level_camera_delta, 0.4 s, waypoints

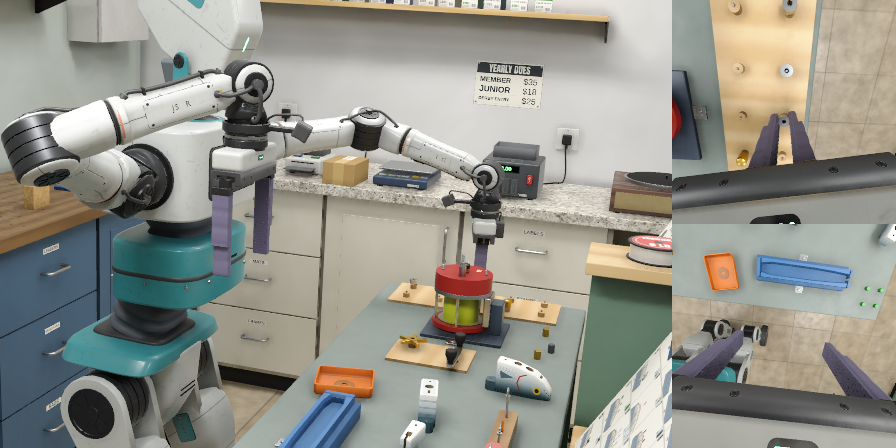R -119 383 1358, 0 100 0, -33 0 -94, 128. L 357 624 2052, 0 100 0, 12 0 99, 16. Base. Camera 654, 1 23 97, 100 -5 0

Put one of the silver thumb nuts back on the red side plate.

L494448487500478500491 B500500500
